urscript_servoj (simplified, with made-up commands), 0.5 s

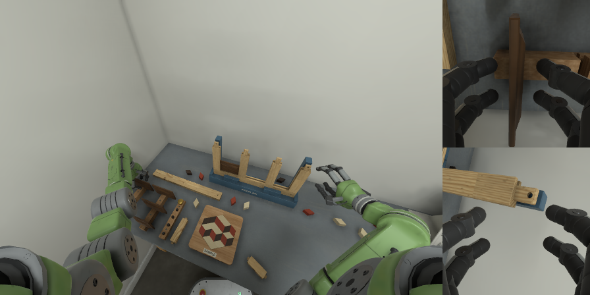R joints 57 -23 41 111 90 -109 -13, 456 -401 319, 89 12 -44, 43 14 89, 58, tips 18 -37 146, 18 37 146, -18 37 147, -18 -37 146. L joints 28 37 21 30 34 -105 -14, 588 460 72, 2 -1 -100, -94 34 -2, 37, tips 19 27 147, 18 -27 147, -18 -27 147, -18 27 147. Torso joints 839. Base. Head 0 45. Camera 115 1 828, 71 0 -71, 0 -100 0
right: servoj([1.0025, -0.3993, 0.7243, 1.9451, 1.5674, -1.9073, -0.2312])
right: rq_move(139)
right: set_thumb([0.018, -0.037, 0.146])
right: set_index([0.018, 0.037, 0.146])
right: set_middle([-0.018, 0.037, 0.147])
right: set_ring([-0.018, -0.037, 0.146])
left: servoj([0.4863, 0.6445, 0.3647, 0.5262, 0.5998, -1.8382, -0.2527])
left: rq_move(179)
left: set_thumb([0.019, 0.027, 0.147])
left: set_index([0.018, -0.027, 0.147])
left: set_middle([-0.018, -0.027, 0.147])
left: set_ring([-0.018, 0.027, 0.147])
set_torso([0.839])
set_base([0.000, 0.000, 0.0000])
set_head([-0.0011, 0.7848])

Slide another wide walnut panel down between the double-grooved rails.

right: rq_move(138)
right: set_index([0.018, 0.037, 0.147])
right: set_ring([-0.018, -0.038, 0.146])
left: servoj([0.4867, 0.6626, 0.3279, 0.5148, 0.5782, -1.7919, -0.2754])
left: rq_move(182)
left: set_thumb([0.019, 0.025, 0.147])
left: set_index([0.018, -0.025, 0.147])
left: set_middle([-0.018, -0.025, 0.147])
left: set_ring([-0.018, 0.026, 0.147])
set_base([0.000, 0.000, 0.0002])
